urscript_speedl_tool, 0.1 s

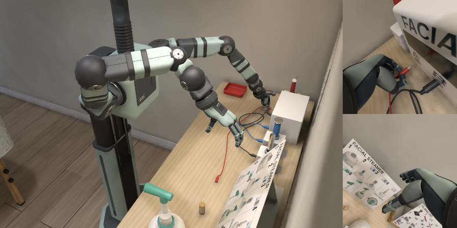R 130 622 695, 0 100 0, 88 0 -48, 81, tips 13 -10 103, 18 89 104, 3 90 105, -11 90 102. L 484 1042 1364, 21 93 -29, -46 -16 -87, 1, tips 14 -29 90, 16 -47 92, 5 -38 53, -9 -36 47. Base. Camera 1073, -2 61 79, 100 4 0

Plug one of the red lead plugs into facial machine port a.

speedl(in_tool([0.000, 0.000, 0.000, 0.00, 0.00, 0.00]), a=5) # right
rq_move(0) # right
set_thumb([0.000, 0.000, 0.000]) # right
set_index([0.000, 0.000, 0.000]) # right
set_middle([0.000, 0.000, 0.000]) # right
set_ring([0.000, 0.000, 0.000]) # right
speedl(in_tool([0.000, 0.000, 0.000, 0.00, 0.00, 0.00]), a=5) # left
rq_move(255) # left
set_thumb([0.000, 0.000, 0.000]) # left
set_index([0.000, 0.000, 0.000]) # left
set_middle([0.000, 0.000, 0.000]) # left
set_ring([0.000, 0.000, 0.000]) # left
set_base([0.000, 0.000, 0.00])
